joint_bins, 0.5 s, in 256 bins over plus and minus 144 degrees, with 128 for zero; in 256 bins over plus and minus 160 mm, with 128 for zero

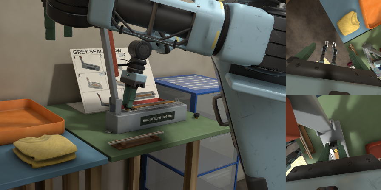R joints -26 101 22 118 88 -52 -5, 394 -408 100, 16 15 -97, 63 -77 -2, 25. L joints 119 9 -71 76 -85 112 -110, 496 20 380, 0 0 -100, 0 -100 0, 110. Torso joints 464. Base. Camera 177 868 441, 12 -97 -23, -99 -13 4

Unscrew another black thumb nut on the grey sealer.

121 133 134 120 142 125 74 43 128 128 128 128 128 128 128 255 128 128 128 128
